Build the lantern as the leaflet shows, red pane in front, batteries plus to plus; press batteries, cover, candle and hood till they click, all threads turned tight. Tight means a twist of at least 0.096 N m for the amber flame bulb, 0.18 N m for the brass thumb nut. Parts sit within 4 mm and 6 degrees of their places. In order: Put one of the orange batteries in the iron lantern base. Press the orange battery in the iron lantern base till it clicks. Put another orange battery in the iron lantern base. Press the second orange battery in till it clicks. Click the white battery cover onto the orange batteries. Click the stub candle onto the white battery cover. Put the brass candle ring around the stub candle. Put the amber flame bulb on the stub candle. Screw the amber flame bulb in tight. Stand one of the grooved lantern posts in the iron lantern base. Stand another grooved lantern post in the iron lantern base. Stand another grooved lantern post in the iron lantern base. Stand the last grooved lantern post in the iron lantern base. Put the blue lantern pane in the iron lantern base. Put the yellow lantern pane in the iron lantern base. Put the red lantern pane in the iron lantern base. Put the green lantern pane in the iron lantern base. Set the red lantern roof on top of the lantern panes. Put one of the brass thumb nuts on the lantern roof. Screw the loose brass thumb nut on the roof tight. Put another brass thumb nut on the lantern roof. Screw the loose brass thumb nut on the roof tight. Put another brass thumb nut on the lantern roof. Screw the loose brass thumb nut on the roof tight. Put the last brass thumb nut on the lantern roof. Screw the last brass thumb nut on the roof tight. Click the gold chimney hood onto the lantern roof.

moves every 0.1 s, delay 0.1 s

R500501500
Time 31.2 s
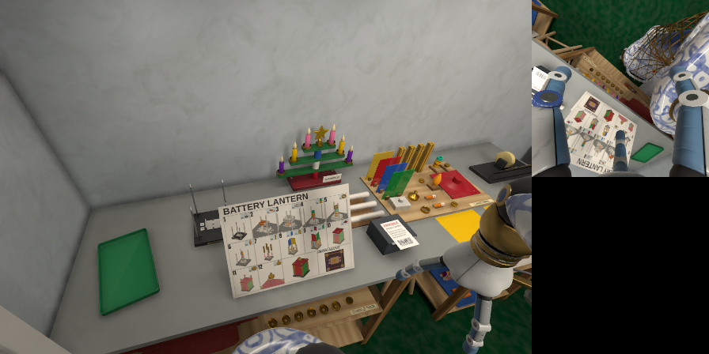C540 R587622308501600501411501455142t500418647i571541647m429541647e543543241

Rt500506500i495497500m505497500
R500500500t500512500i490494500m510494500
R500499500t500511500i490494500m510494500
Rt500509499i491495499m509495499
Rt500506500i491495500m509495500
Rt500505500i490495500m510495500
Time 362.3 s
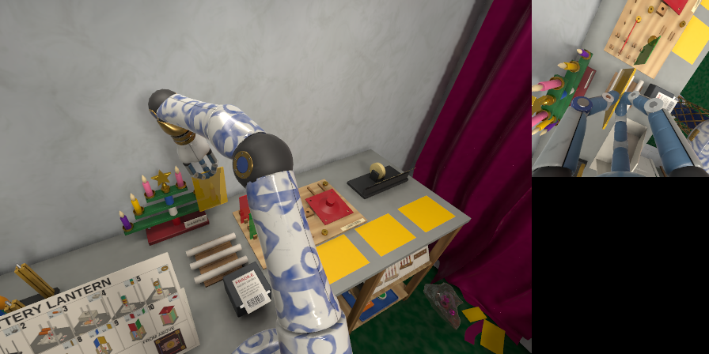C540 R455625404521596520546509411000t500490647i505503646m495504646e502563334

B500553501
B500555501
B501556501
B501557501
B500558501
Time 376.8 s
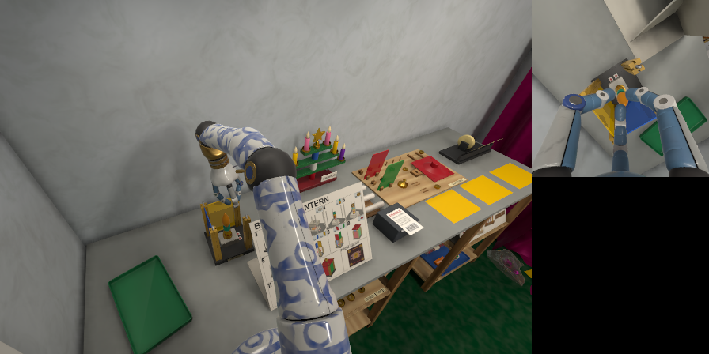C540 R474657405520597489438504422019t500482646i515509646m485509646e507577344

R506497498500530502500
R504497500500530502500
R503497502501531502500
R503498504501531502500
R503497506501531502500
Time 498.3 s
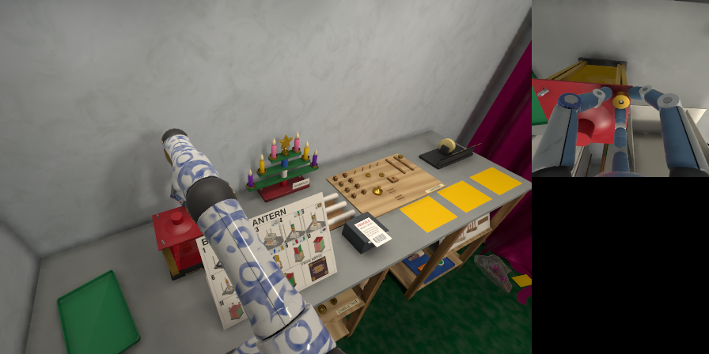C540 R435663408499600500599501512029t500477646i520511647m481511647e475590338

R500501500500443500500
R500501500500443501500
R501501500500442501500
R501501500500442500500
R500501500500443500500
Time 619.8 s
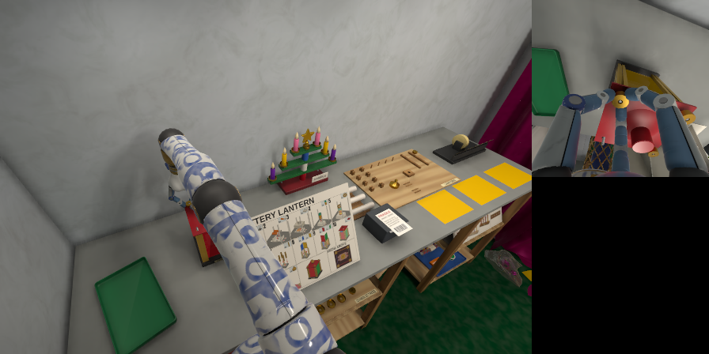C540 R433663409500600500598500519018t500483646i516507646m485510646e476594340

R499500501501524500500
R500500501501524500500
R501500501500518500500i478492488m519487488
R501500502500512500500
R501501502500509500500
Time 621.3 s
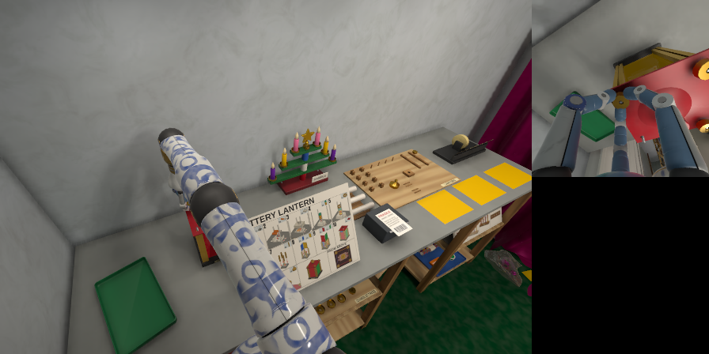C540 R433663409500600500587500450017t500484646i516504645m485509647e475595340

R501501500500519500500i476500488m519483487
R501500500501514500500
Ri474503488m517480487
hold
Ri474504488m516478486
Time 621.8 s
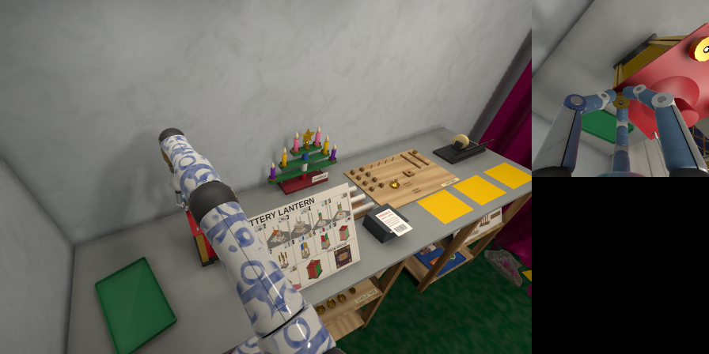C540 R433663409499600500574500432017t500485645i516503645m486512647e475595339

R500501500500500500500
Ri474505488m516477486
hold
hold
hold
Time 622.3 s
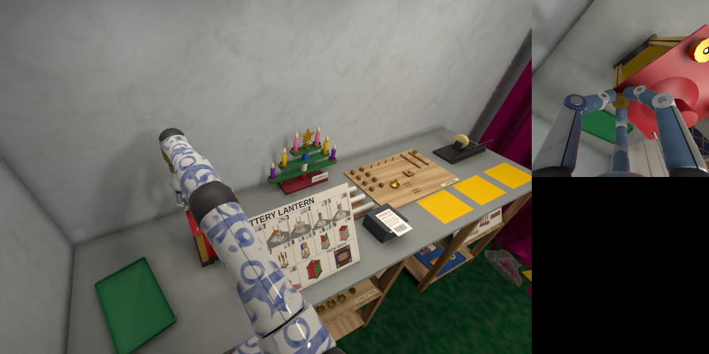C540 R433663409499600500574500433017t500485645i515505645m484511647e475595340

Rt500510495i483498492m514485491
Rt500503499i495501498m504495498
Rt500499500i501500500m499500500
Rt500499500i501501500m499500500
Rt500498500i501502500m498500500
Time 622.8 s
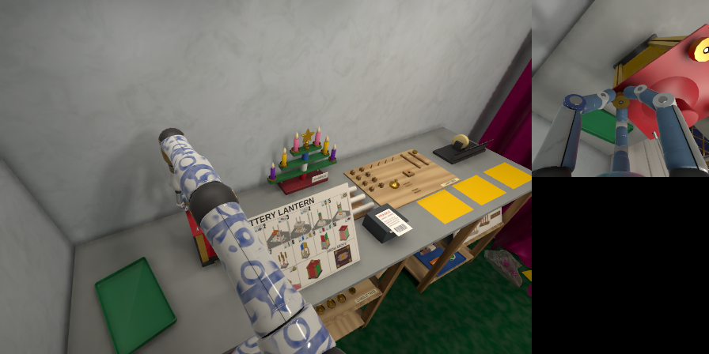C540 R432663409499600500574500433020t500483646i517504646m484512647e475595340

Rt500498500i501502500m498500500
Rt500495500i503504500m496501500
Rt500495500i503506500
Ri502505501m498500500
Rt500498501
R501498500
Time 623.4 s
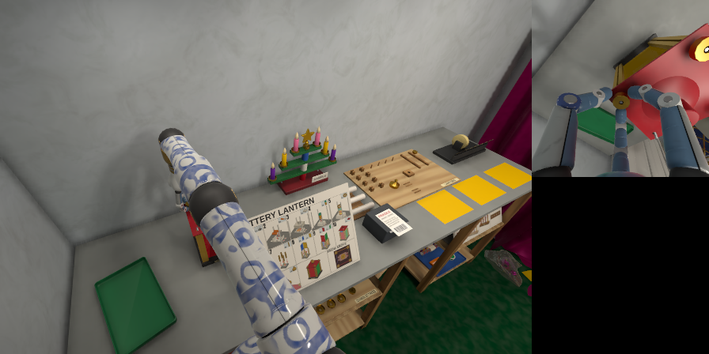C540 R432663409499600500574500432030t500477646i520510646m479513647e475595340

R504488499501498501500t500499500i500501500
R508479499502495501500t500498500i501502500m498500499
R517477499502489500500
R524480500501484499500
R528481500500482498500
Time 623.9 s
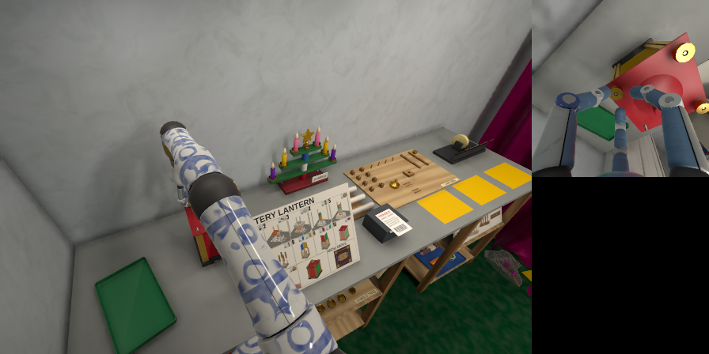C540 R436656409498600502579503439034t500475647i521513646m478512646e477586337

R528481500500481498500
R528481500500481498500
R528481500500481498500
R528482500500482498500
R526483500500482498500
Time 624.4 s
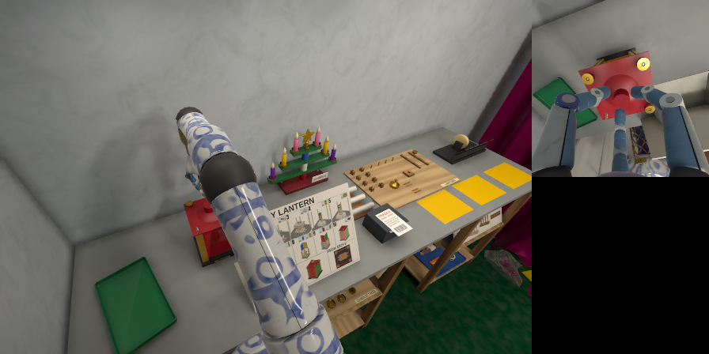C540 R451645409500600503595500470035t500475647i522513647m477513646e485573334

R522486500500481499500
R518489501501481499500
R514493501501482499500
R510495501501482499500
R507498502501481499500
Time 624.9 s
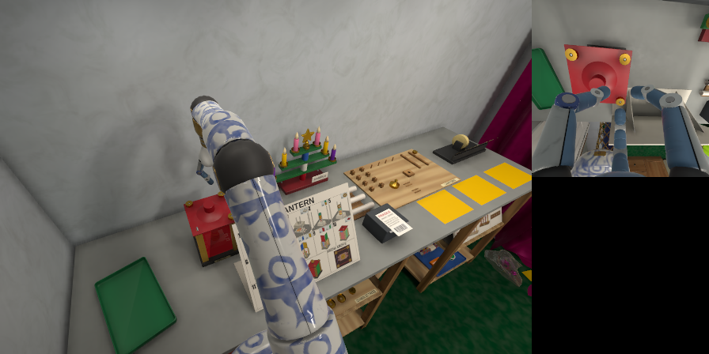C540 R463637410501600505600498507035t500475647i522513647m477513646e493565332

R505500502501481500500
R503501502501482500500
R502502502501482500500
R500503502501481500500
R499504502501481500500
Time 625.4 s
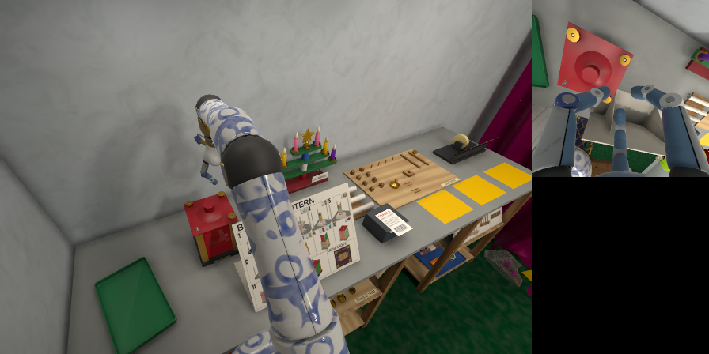C540 R464637411500600508593497538035t500475647i522513647m477513646e495563332

R498505503501482500500
R496506502501482501500
R496507502501481501500
R496507503502481501500
R495508503502482500500
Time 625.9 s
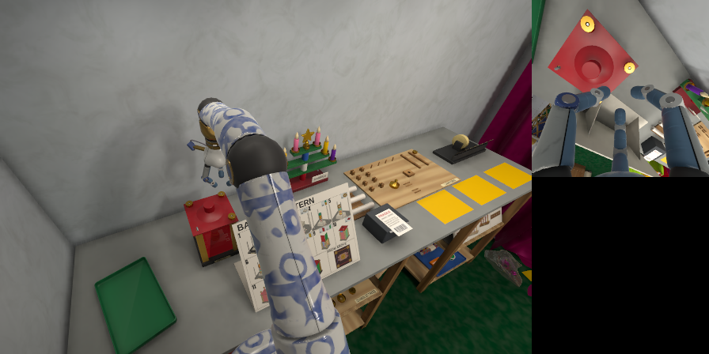C540 R463639412497600509574496567035t500475647i522513647m477513646e497564333

R494508502501482500500
R495507503501481501500
R495507503502481501500
R495507503502482501500
R494508502501482501500
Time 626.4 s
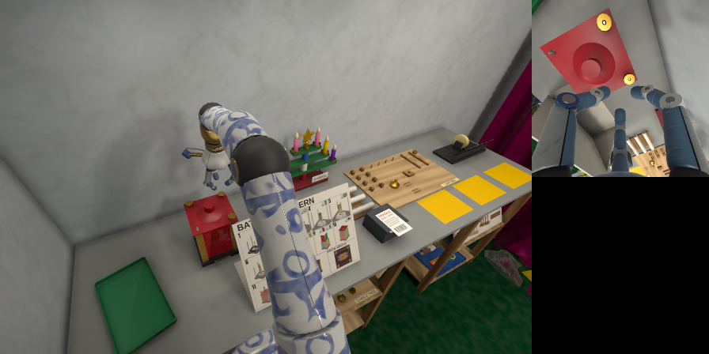C540 R460643414493599510546494588035t500475647i522513647m477513646e498566335

R495508503501481500500
R496507503501481500500
R495507502501482501500
R495507502501483501500
R496506502501486501500
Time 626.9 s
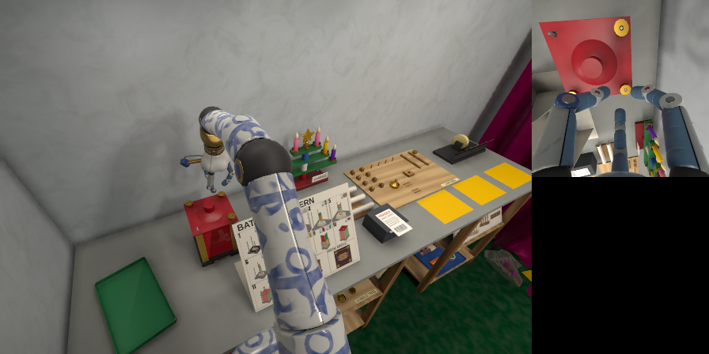C540 R457646415489599509514493599035t500475647i522513647m477513646e500569338

R498504502501491500500
R499503500501496500500
hold
hold
hold
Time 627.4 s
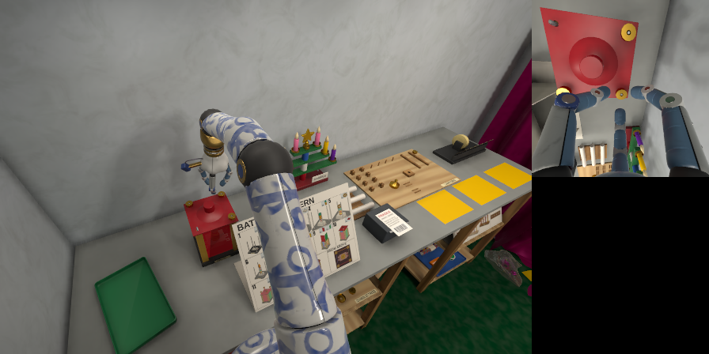C540 R456648416487599509499491600035t500475647i522513647m477513646e500570339

hold
B500498500
B500495500
B500492500
B500489500
B500485500
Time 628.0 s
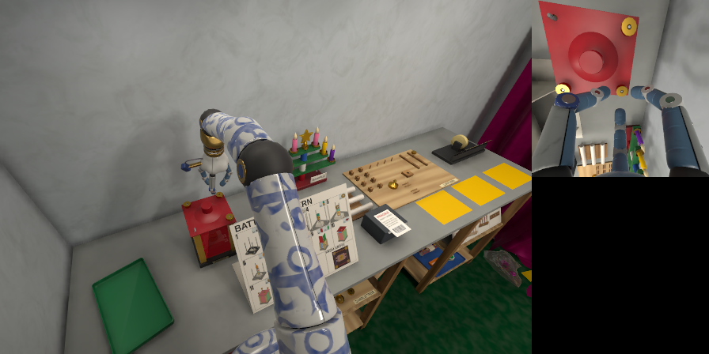C540 R456648416487599509499491600035t500475647i522513647m477513646e500570339

B500482500
B500479499
B500476499
B500472500
B500469500
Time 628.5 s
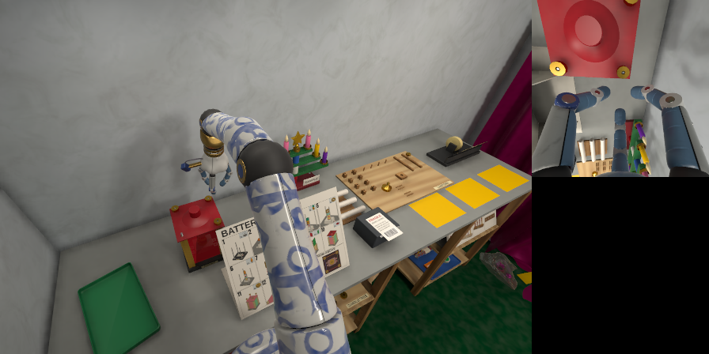C540 R456648416487599509499491600035t500475647i522513647m477513646e500570339

B500467500
B500464499
B500461499
B500458499
B500456500
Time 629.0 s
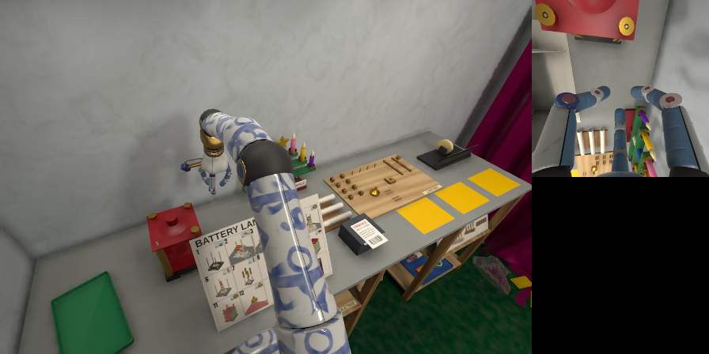C540 R456648416487599509499491600035t500475647i522513647m477513646e498570338

B500453500
B500451499
B500449499
B500447499
B500445499
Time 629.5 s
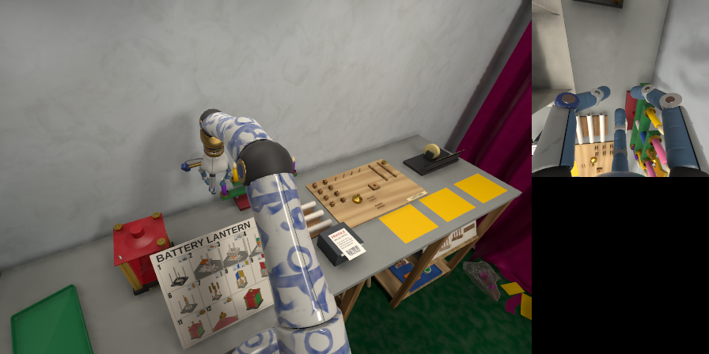C540 R456648416487599509499491600035t500475647i522513647m477513646e498570338

B500444499
B500442499
B500440499
B500438499
B500437499
